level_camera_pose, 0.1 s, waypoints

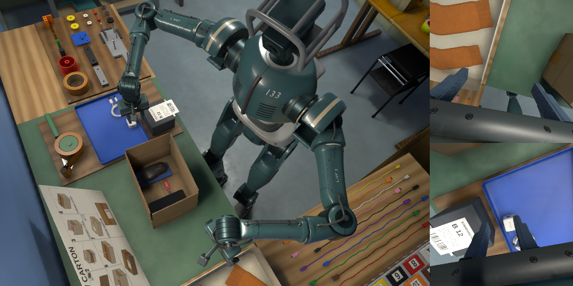R -202 1132 728, 0 100 1, -91 0 -41, 41. L 123 1021 206, 1 100 1, -57 0 82, 110. Base. Camera 1268, 9 87 49, 99 -11 0
R449783432500600501409500459041 L531755302501600501443500582110 B500500500

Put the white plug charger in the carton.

R446789437499600501411499455041 L531755302501600502443499582110
